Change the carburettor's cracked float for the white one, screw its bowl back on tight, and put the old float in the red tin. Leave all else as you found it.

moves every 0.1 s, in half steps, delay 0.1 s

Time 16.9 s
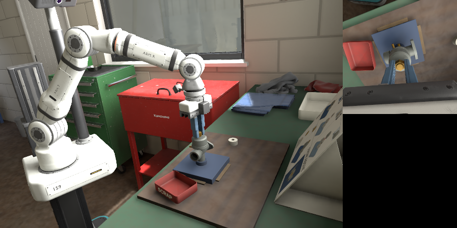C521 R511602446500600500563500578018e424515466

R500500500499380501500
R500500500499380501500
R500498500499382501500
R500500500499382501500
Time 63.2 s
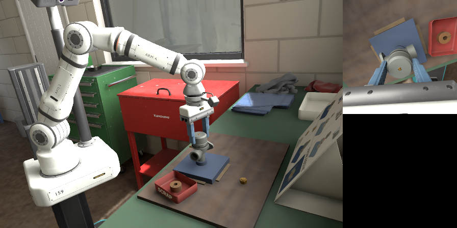C521 R511607445500600500422500437053e426512461

R500512500
R500508500
R500504500
hold
hold
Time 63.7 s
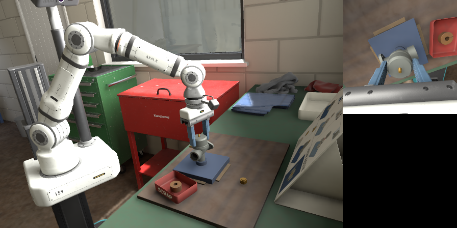C521 R511609445500600500422500437053e427512461

R500504500500500500513
hold
hold
hold
hold
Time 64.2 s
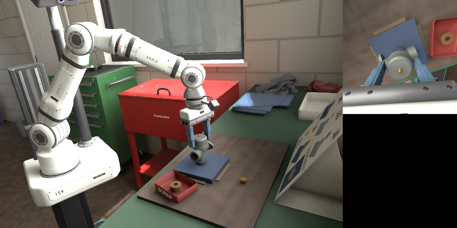C521 R511609445500600500422500437066e427513461

hold
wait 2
R500486500
R500474500
R499462501
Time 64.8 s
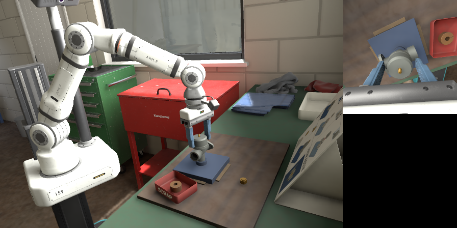C521 R512608445500600500422500437066e427512461

R501456499
R518458484500506500500
R535468467500514500500
R554484450501520501500
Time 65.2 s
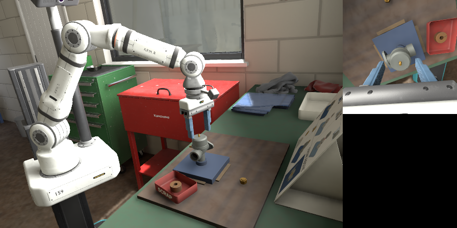C521 R513599444501600500422500438066e425511461

R567496440500524500468
R572512436500526500500
R570524437500526500500
R566542442500524500500
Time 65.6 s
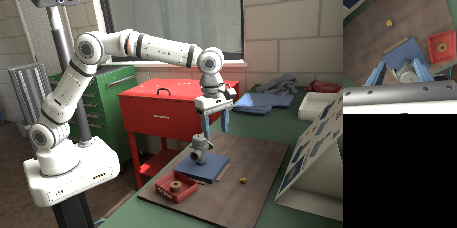C521 R526598432500600500412500452056e437522455

R559556448499524499500
R545572461499526499500
R531578471499526499500
R519574482499526499500
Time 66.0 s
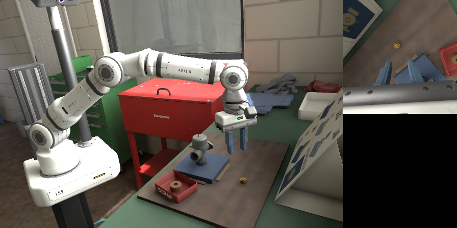C521 R539610421499600500405500470034e450540448

R510562490499524499500
R504546496500520500500
R501532499500516500500
R501518501
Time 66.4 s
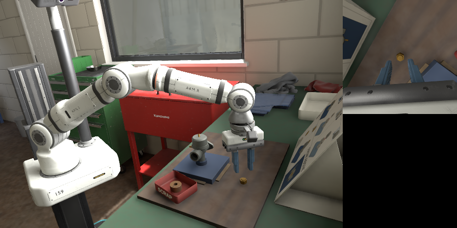C521 R542624419499600500401499487034e454547446

hold
hold
hold
hold
R497510500
